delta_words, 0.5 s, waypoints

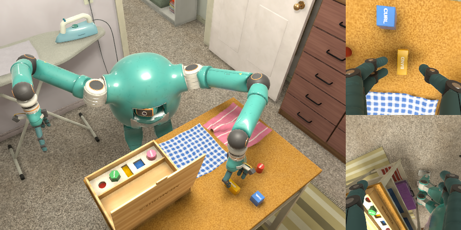R -538 961 753, 3 99 -10, -28 10 95, 126, tips 0 -75 146, 12 74 147, -12 74 147. L 249 1049 596, 9 99 -12, -78 0 -63, 56, tips 0 37 145, 12 -36 147, -12 -36 147. Base. Camera 1136, 0 74 67, 100 0 0

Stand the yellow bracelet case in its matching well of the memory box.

R right 0 L left 1 down 21 away 2 ccw 1 close 10t500496500i500504500m500505500 B500500500
